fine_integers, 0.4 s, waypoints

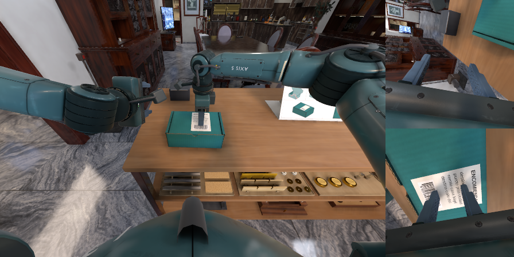R 524 -33 908, 3 0 -100, 100 -4 3, 40. L 471 143 1026, 91 -7 -41, -41 3 -91, 69. Base. Head 0 42. Camera 112 0 1226, 74 0 -67, 0 -100 0
52388,-3340,90829,22434,21605,330,4029,47114,14298,102625,-14672,15829,-10161,6948,0,0,0,-9,7332

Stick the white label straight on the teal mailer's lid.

52388,-4340,93829,22423,21614,196,4046,47259,14373,102588,-14835,15717,-10159,6947,4,8,-3,-16,7332
